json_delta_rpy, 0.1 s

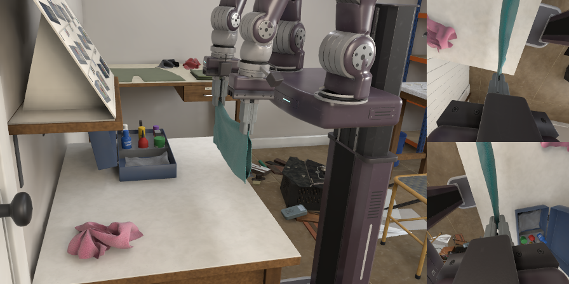R 325 -3 278, 6 4 -100, 100 1 6, 9. L 319 238 277, 6 1 -100, -100 -3 -6, 2. Base. Camera 612 1099 574, -23 -91 -35, -97 23 3

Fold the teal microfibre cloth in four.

{"right": {"position": {"x": -1.2, "y": -0.9, "z": -8.2}, "rotation": {"roll": 0.0, "pitch": -0.1, "yaw": 0.0}, "grip": 0.06}, "left": {"position": {"x": -1.4, "y": -0.5, "z": -7.8}, "rotation": {"roll": 0.0, "pitch": -0.1, "yaw": 0.0}, "grip": 0.02}}
